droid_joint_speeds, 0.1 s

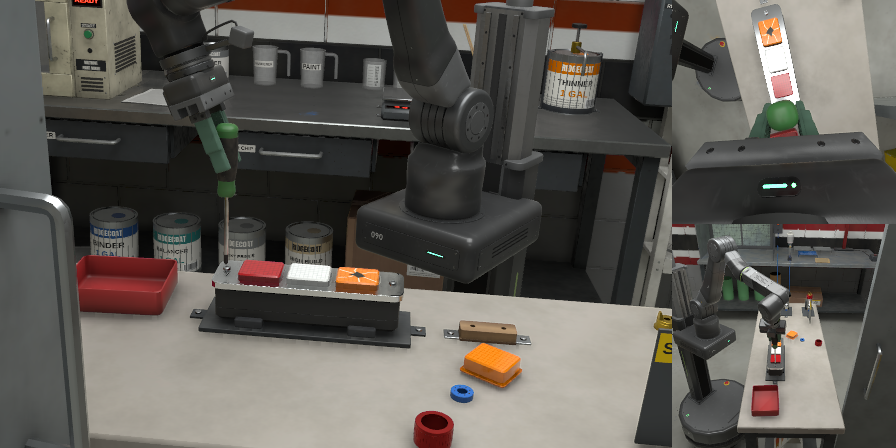R joints 7 40 62 20 90 -124, 592 -47 241, -15 36 -92, 90 43 2, 32. Torso joints 527. Base. Camera 1318 695 546, -75 -56 -36, -62 79 5

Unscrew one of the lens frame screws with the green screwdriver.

[0.06, -0.36, 0.57, 0.21, -0.91, 1.71, 1.00, 0.000, 0.000, 0.000, 0.00]
